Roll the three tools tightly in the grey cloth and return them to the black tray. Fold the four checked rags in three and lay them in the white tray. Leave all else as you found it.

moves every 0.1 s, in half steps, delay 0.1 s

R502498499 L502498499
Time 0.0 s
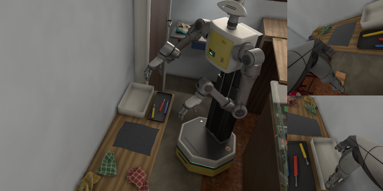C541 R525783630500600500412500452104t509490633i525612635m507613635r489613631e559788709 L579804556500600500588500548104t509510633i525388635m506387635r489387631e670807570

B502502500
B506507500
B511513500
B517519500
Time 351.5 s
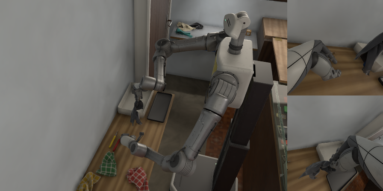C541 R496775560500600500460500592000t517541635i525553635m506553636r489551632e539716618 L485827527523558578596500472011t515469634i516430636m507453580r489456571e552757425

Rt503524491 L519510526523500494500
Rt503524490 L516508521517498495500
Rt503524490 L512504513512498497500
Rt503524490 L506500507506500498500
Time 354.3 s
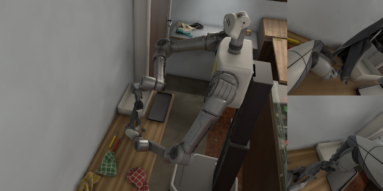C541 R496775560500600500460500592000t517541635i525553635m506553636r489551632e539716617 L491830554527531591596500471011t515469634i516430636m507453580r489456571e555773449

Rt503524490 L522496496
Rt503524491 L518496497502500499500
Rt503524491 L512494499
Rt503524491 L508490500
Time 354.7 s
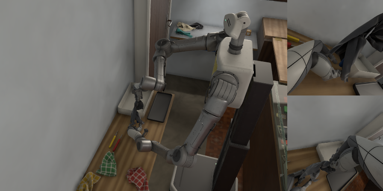C541 R496775560500600500460500592000t517541635i525553635m506553636r489551632e539715617 L495830553527531591596500472011t515469634i516430636m507453580r489456571e559773447

Rt503524490 L504482501
Rt503524490 L504476501
Rt503524490 L502476501
Rt503524490 L502480501
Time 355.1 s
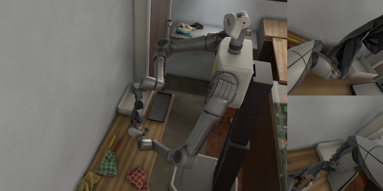C541 R496775560500600500460500592000t517541635i525553635m506553636r489551632e539716617 L495826553527531591596500472011t515469634i516430636m507453580r489456571e559773444

Rt503524491 L502488501
Rt503524491
Rt503524491
Rt503524490
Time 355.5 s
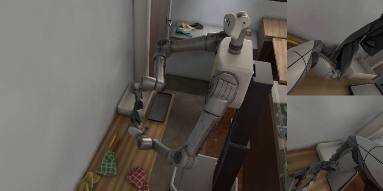C541 R496775560500600500460500592000t517541635i525553635m506553636r489551632e539716617 L495824553527531591596500472011t515469634i516430636m507453580r489456571e559772443

Rt503524490
Rt503524490
Rt503524490 L502496501
Rt503524491 L505496503
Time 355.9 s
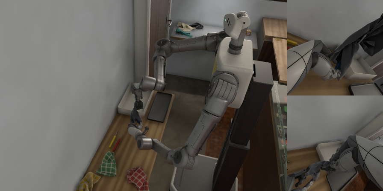C541 R496775560500600500460500592000t517541635i525553635m506552636r489551632e539716617 L495824553527531591596500471011t515469634i516430636m507453580r489456571e559772443

Rt503524491 L505496503
Rt503524491 L507494504
Rt503524490 L507494504
Rt503524490
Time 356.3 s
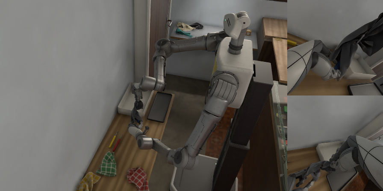C541 R496775560500600500460500592000t517541635i525553635m506553636r489551632e539716617 L496824554527531591596500472011t515469634i516430636m507453580r489456571e560772443

Rt503524490
Rt503524491
Rt503524491
Rt503524491 Lt500499500i500501500
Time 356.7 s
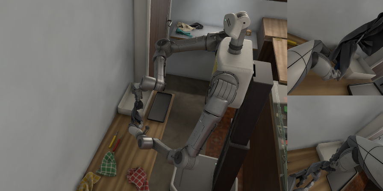C541 R496775560500600500460500592000t517541635i525553635m506553636r489551632e539716617 L496823554527531591596500472011t515469634i516430636m507453580r489456571e560772443

Rt503524490 Lt501495500i500504500
Rt503524490 Li500505500
Rt503524490 Lt501495500i500505500
Rt503524490 Lt501495500i501506500
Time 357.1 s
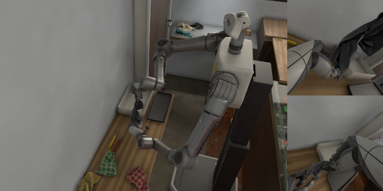C541 R496775560500600500460500592000t517541635i525553635m506553636r489551632e539716617 L496823554527531591596500472005t516465634i517434636m507453580r489456571e560772443

Rt503524491 Lt500499500i500502500
Rt503524491 Lt501489497i502511497m500500499r500500499
Rt503524491 Lt502480493i503520492m500500496r500500497
Rt503524490 Lt503475491i505525490
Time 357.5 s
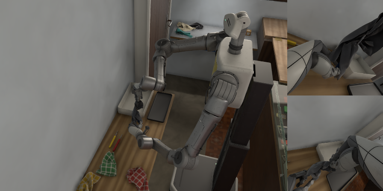C541 R496775560500600500460500592000t517541635i525553635m506553636r489551632e539716617 L496823554527531591596500472002t516463635i517436636m507453579r489456570e560772443

Rt503524490 Lt503476491m500500497r500500497
Rt503524490 Lt502476491m500500497r500500497
Rt503524490 Lt503475491m500500497r500500497
Rt503524491 Lt503475490m500500497r500499497
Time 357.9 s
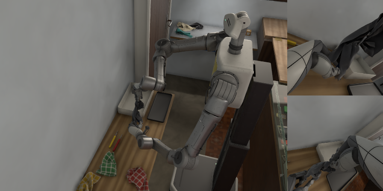C541 R496775560500600500460500592000t517541635i525553635m506552636r489551632e539716617 L496823554527531591596500472001t516463635i517438636m507453575r489456566e560772443

Rt503524491 Lt503475490m500500497r500499497
Rt503524491 Lt503475490m500500497r500499497
Rt503524490 Lt503476491m500500497r500499497
Rt503524490 L502504501496500501500t503476491m500500497
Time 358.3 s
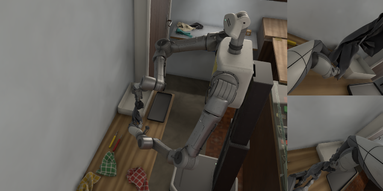C541 R496775560500600500460500592000t517541635i525553635m506553636r489551632e539716617 L496823554527531591596500472001t516462634i517438636m507452571r489455562e560772443

Rt503524490 L502510499494500502500t503476491m500499497r500499499
Rt503524491 L502512499495500503500t503476491r500499499
Rt503524491 L501516498493500504500t502479493i504520492
Rt503524491 L501520496490500503500t502485495i503515495m500500501r500500501
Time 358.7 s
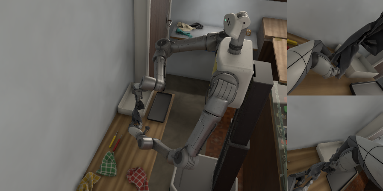C541 R496775560500600500460500592000t517541635i525553635m506552636r489551632e539716617 L496826554527534590596500471001t516462634i517438636m507451568r489454560e560772443

Rt503524490 L499520496490500503500t501488496i501511496m500501502r500501502
Rt503524490 L499516496490500503500t501487496i500513495m500501503r500501503
Rt503524490 L501512496488500503500t501485496i501514495
Rt503524490 L501508496488500503500t501484495i502515495
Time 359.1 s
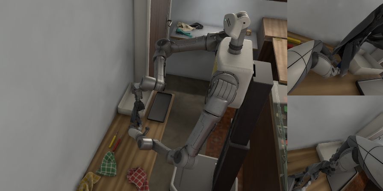C541 R496775560500600500460500592000t517541635i525553635m506552636r489551632e539715617 L496831552526541587596500471002t516463635i517437636m507452570r489455563e559773444

Rt503524490 L498506494488500503500t502483494i503516494
Rt503524491 L498502492489500505500t502482494i503518494
Rt503524491 L497500488487500506500t502481494i503519493
Rt503524491 L496500485486500504500t502481494m500500499r500500499
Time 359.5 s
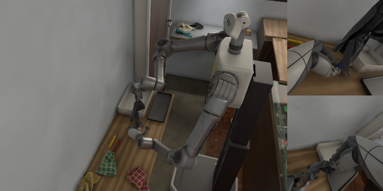C541 R496775560500600500460500592000t517541635i525553635m506552636r489551632e539715617 L495833550525549583596500472001t516462635i517437636m507452571r489455563e559772443

Rt503524490 L493498481486500504500t501487496i502513496
Rt503524490 L492498477485500504500t500493498i501505498m500500501r500500501
Rt503524490 L491498475483500505500t500492497i501507497
Rt503524490 L491498473483500505500t500501501i500499501m500501510r500502509
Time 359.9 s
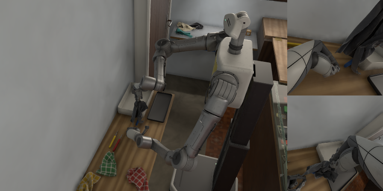C541 R496775560500600500460500592000t517541635i525553635m506552636r489551632e539716617 L493833545523559577596500472000t518456633i518444634m507452571r489455563e557769439

Rt503524490 L490496472483500505500t500499501i500500501
Rt503524491 L488496472483500505500t500498501i500501501
Rt503524491 L489498474485500506500t500497499i500502499r500500501
Rt503524491 L491498473485500506500t501488496i502512496m500500498r500499498
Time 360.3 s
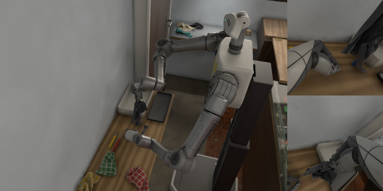C541 R496775560500600500460500592000t517541635i525553635m506552636r489551632e539716617 L490833539520569569596500472000t517457635i518443636m507453580r489457571e554765434

Rt503524490 L495498483488500503500t502484494i503516494m500500496r500500497
Rt503524490 L498496494t501494498i501506498r500500497
Rt503524490 Lt500496499i500503499m500500497r500500497
Rt503524490 L502498501t501497499i500503499m500500497r500500497
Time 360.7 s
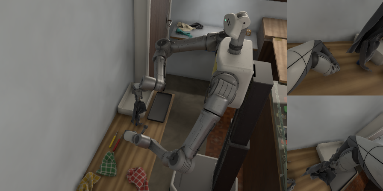C541 R496775560500600500460500592000t517541635i525553635m506552636r489551632e539716618 L488833535519574565596500472000t517456634i518444635m507453577r489456568e552762432

Rt503524490 L502498501m500500497r500499497
Rt503524491 Lm500499498
Rt503524491
Rt503524490
Rt503524490
Rt503524490
Rt503524490 Li501503499
Rt503524491
Rt503524491
Rt503524490
Rt503524490
Rt503524490
Rt503524490
Rt503524491
Rt503524491
Rt503524490
Rt503524490
Rt503524490
Rt503524490 Lt500497498
Rt503524491
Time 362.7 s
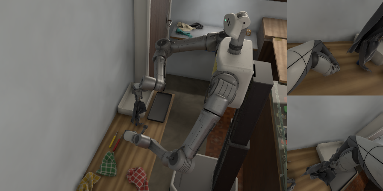C541 R496775560500600500460500592000t517541635i525553635m506552636r489551632e539716617 L488833535519574565596500472000t517456634i519443636m507452573r489455565e552762432

Rt503524491 Li500503499
Rt503524490
Rt503524490
Rt503524490
Rt503524490
Rt503524491
Rt503524491
Rt503524490
Rt503524490
Rt503524490
Rt503524490
Rt503524491
Rt503524491
Rt503524490
Rt503524490
Rt503524490
Rt503524490
Rt503524491
Rt503524491
Rt503524490
Rt503524490
Rt503524490
Rt503524490
Rt503524490
Rt503524491 L499498504506500498500t500499500i500501500m500500501r500500501
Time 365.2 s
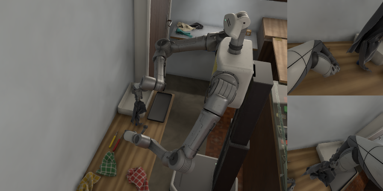C541 R496775560500600500460500592000t517541635i525553635m506552636r489551632e539716617 L488833535519574565596500472000t517457634i518444636m507452573r489455565e552762432

Rt503524491 L496498509515500496500t499506500i499493500m500501504r500501503
Rt503524490 L492498517525500493500t498512500i498486500m500500506r500501506
Rt503524490 L491500521531500492500t498513500i498485500m500500506
Rt503524490 L490500525533500491500m500500502r500500503
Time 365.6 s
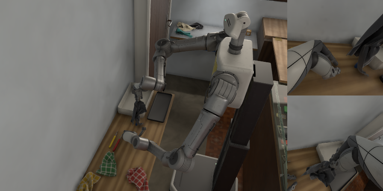C541 R496775560500600500460500592000t517541635i525553635m506552636r489551632e539716618 L487833538522564574596500472005t516465634i517434636m507453578r489456569e552763434

Rt503524490 L491500527531500492500m500500501
Rt503524491 L495500528525500493500t500501500
Rt503524491 L499500527517500495500
Rt503524490 L501498529510498497500
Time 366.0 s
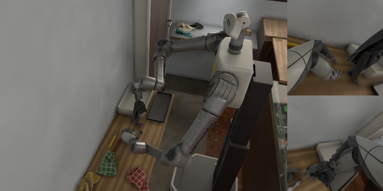C541 R496775560500600500460500592000t517541635i525553635m506552636r489551632e539715617 L485833544526545586596500471014t515471634i516428636m507453580r489456571e551767442

Rt503524490 L506498531t500499501
Rt503524490 L509498533500500500500
Rt503524490 L509498535t500499500
Rt503524491 L508498529
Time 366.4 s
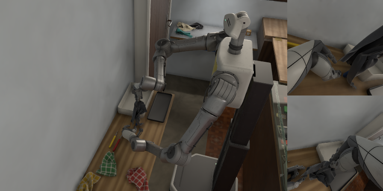C541 R496775560500600500460500592000t517541635i525553635m506552636r489551632e539716617 L486833551526542587596500471014t515470635i516428636m507453580r489456571e551769447

Rt503524491 L508498523
Rt503524490 L510498514
Rt503524490 L514498505
Rt503524490 L518496499
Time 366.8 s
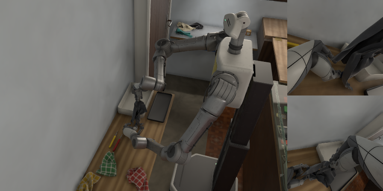C541 R496775560500600500460500592000t517541635i525553635m506552636r489551632e539716617 L487833555526542587596500472013t515470634i516428636m507453580r489456571e552771450

Rt503524490 L524496496
Rt503524491 L526496495
Rt503524491 L522498498
Rt503524490 L518498506
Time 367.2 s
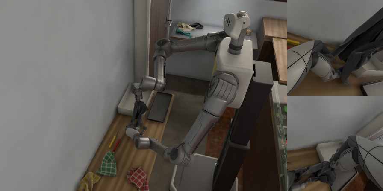C541 R496775560500600500460500592000t517541635i525553635m506552636r489551632e539716617 L492832554526542587596500472013t515470634i516428636m507453580r489456571e555772447

Rt503524490 L516498512
Rt503524490 L510496516
Rt503524490 L509496518i500501500
Rt503524491 L508496514
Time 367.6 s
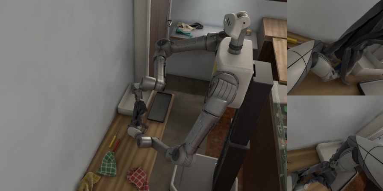C541 R496775560500600500460500592000t517541635i525553635m506552636r489551632e539716617 L494832557526542587596500472013t515470634i516428636m507453580r489456571e557773448

Rt503524491
Rt503524490
Rt503524490
Rt503524490
Rt503524490
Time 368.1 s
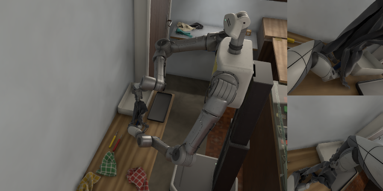C541 R496775560500600500460500592000t517541635i525553635m506552636r489551632e539716617 L495832558526542587596500472013t515470634i516429636m507453580r489456571e558774448

Rt503524491 Lt500499500i500503499
Rt503524491 L503498503t501496501i501506500
Rt503524490 Lt501496500
Rt503524490 Lt501495500i501505500
Rt503524490 Lt500499500i500502500
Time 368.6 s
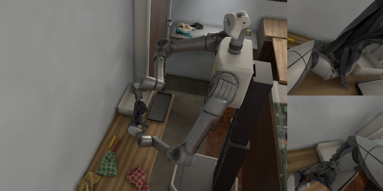C541 R496775560500600500460500592000t517541635i525553635m506552636r489551632e539715617 L495832558526542587596500472008t516467634i517433636m507453580r489456571e558774449

Rt503524490 Lt501485496i502515495m500500498r500500499
Rt503524491 Lt503472489i505528488m500500496r500500497
Rt503524491 Lt503471489i505527488
Rt503524490 Lt503473489i505526488m500500497r500500497
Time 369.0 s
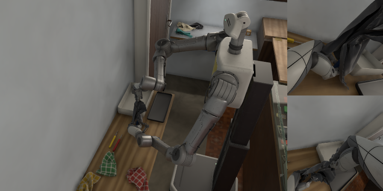C541 R496775560500600500460500592000t517541635i525553635m506552636r489551632e539715617 L495832558526542587596500472001t516463634i517437635m507452577r489456569e558774449

Rt503524490 Lt503472488i505527487m500500497r500500497
Rt503524490 Lt503471488i505528487m500500497r500500497
Rt503524491 Lt503471487i505529486m500500497r500499497
Rt503524491 Lt504470487i505530485m500500497r500499497
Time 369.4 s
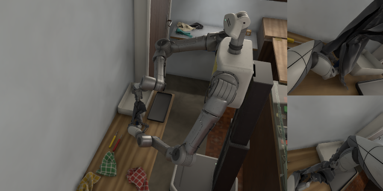C541 R496775560500600500460500592000t517541635i525553635m506552636r489551632e539716617 L495832558526542587596500472001t517462634i518437635m507452574r489456565e558774449

Rt503524490 Lt504469487i505531485m500500497r500499497
Rt503524490 Lt503469487m500500497r500499497
Rt504529487i496484493m499490494 Lt503468486m500500497
R502494501t504535483i495481491m499489493e496488499 Lt504468486i507533484m500499497r500499498
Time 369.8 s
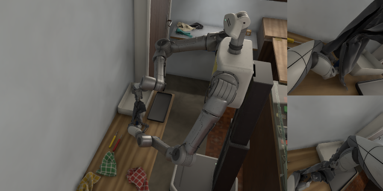C541 R496775560500600500460500592000t517541635i525553635m506552636r489551632e539715617 L495832558526542587596500472001t517462634i517437635m507452570r489455561e558774449

R502492501t504535483e494478500 Lt504468486r500499499
R504490501t504535483e494476500 Lt504468486
R504488499t504534483e493476498 Lt504467485
R502486499t504533483e493474498 Lt504467485
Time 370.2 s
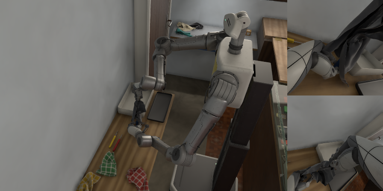C541 R496774560500600500460500592000t517544634i526554636m504548633r489551632e538711617 L495832558526542587596500472001t517462634i517437636m507451568r489454560e558774449

R504484499t504533483e493472498 Lt504467485
R504484499t504533483e493470498 Lt504467485
R504484501t504532484e493470496 Lt504467485
R502484501t504532484e496476499 Lt504467485
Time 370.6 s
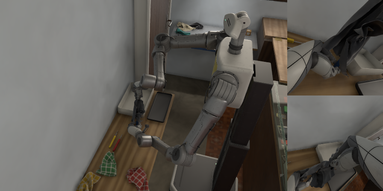C541 R496771559500600500460500592000t517544634i526554636m504548633r489551632e537706617 L495832558526542587596500472001t517462634i517437636m507451568r489454560e558774449

R502484499t504532484e495474495 Lt504467485
R504486499t504532484e495472495 Lt504467485
R504486501t504532484e495472497 Lt504467485
R502486501t504532484e498476499 Lt504467485
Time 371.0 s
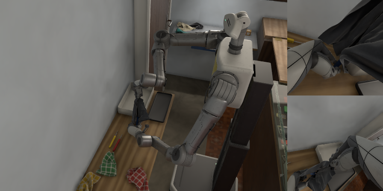C541 R496768559500600500460500592000t517544634i526554636m504548633r489551632e536700616 L495832558526542587596500472001t517462634i517437636m507451568r489454560e558774449

R502488501t504532484e497476495 Lt503472488i505529486
R504492501t504532484r500501500e497474495 Lt502480493i504521492m500500499r500499499
R504494501t504532484e496478493 Lt502482494i503519493
Rt504532484 Lt502482494
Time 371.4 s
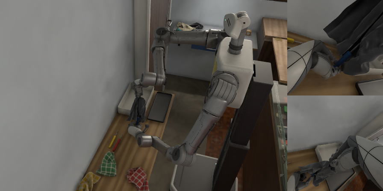C541 R497767559500600500460500592000t518544634i526554636m504548633r489550631e535694616 L495832558526542587596500472002t516462634i519437636m507451567r489453560e558774449

Rt504532484 Lt502481494m500500501r500500501
Rt504532484 Lt502481494
Rt504532484 Lt502481494
Rt504532484 Lt502481493
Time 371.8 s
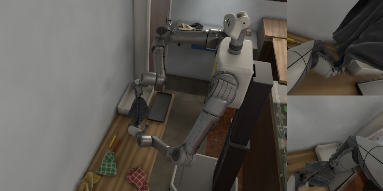C541 R496766559500600500460500592000t518544634i526554636m504548633r489550631e535692615 L495832558526542587596500472002t516462634i517437636m507451567r489453560e558774448

Rt504532484 Lt502481493
Rt504532484 L502500499498500501500t502481493
Rt504532484 L500498494496500501500t502481493
Rt504532484 L499498488494500502500t502478491i504523490
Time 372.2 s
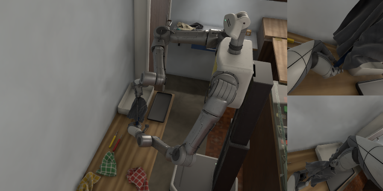C541 R496766559500600500460500592000t518544634i526554636m504548633r489550631e535693615 L495832558526543587596500471002t516462634i517437636m507451568r489453560e558774448

Rt504532484 L498498486492500502500t503474489i505527488
Rt504532484 L495498483490500503500t503470487i506531485
Rt504532484 L495496481490500503500t504467485i507534483
Rt504532484 L495494481490500503500t504468486i506533484
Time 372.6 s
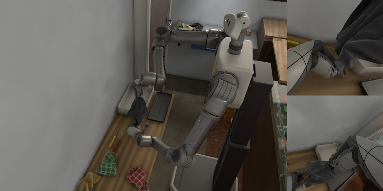C541 R496766559500600500460500592000t518544634i526554636m504548633r489550631e535693615 L493832554525548584596500472001t517462634i517437636m507451568r489453560e557772445

Rt504532484 L495494481488500503500t503472488i505529486
Rt504532484 L494494479489500505500t502480493i504521492m500500499r500500499
Rt504532484 L497494480489500505500t502481494i503519493
Rt504532484 L497494480490500503500t502481493
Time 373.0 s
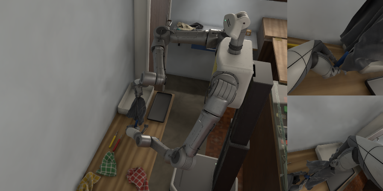C541 R496766559500600500460500592000t518544634i526554636m504548633r489550631e535693615 L492832549523556580596500472002t516462634i520437636m507451567r489453560e556770441

Rt504532484 L495496481490500503500t502481493
Rt504532484 L495496483490500503500t503481493m500500501r500500501
Rt504532484 L496496486492500502500t502481493i502520492
Rt504532484 L497496490494500502500
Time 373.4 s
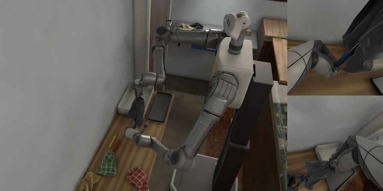C541 R496766559500600500460500592000t518544634i526554636m504548633r489550631e535693616 L490832545522562575596500472002t516462634i518437636m507451567r489453560e555767438

Rt504532484 L500496492494500502500
Rt504532484
Rt504532484 L501498498
Rt504532484
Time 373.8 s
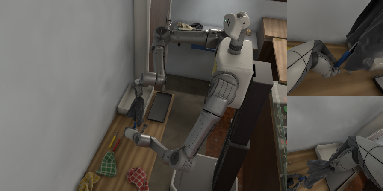C541 R496766559500600500460500592000t518544634i526554636m504548633r489550631e535693616 L490831543522564573596500472002t516462634i517437636m507451568r489453560e554766436

Rt504532484 L502498501
Rt504532484
Rt504532484
Rt504532484
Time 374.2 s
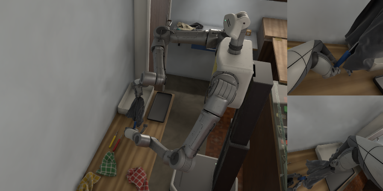C541 R496766559500600500460500592000t518544634i526554636m504548633r489550631e535693616 L490831543522564574596500472002t516462634i517437636m507451568r489453560e554766436

Rt504532484 L501498498
Rt504532484 L500498494499500502500t502481493
Rt504532484 L500498492497500503500t502481493
Rt504532484 L499498490494500502500t502481493
